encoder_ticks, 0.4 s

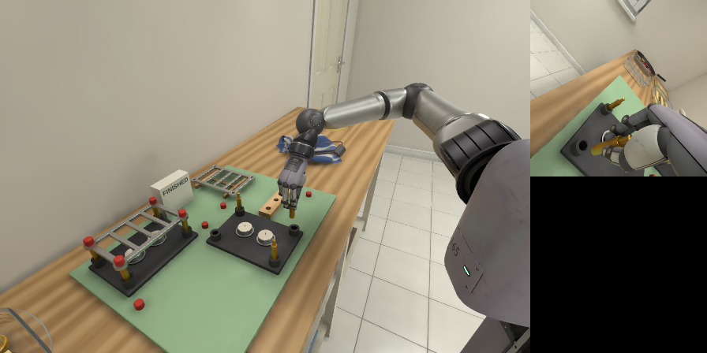R joints 137 84 39 121 -60 -55 -47, 396 -193 113, 1 3 -100, 31 95 3, 5, tips 12 29 104, 20 45 106, 5 48 105, -9 36 47. Torso joints 779. Base. Camera 329 312 497, 22 -83 -51, -97 -25 -2
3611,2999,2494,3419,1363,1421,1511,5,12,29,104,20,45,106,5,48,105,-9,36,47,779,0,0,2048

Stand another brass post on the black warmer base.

3592,2998,2478,3441,1349,1461,1509,0,14,41,100,18,39,103,5,42,102,-9,36,46,779,0,0,2048
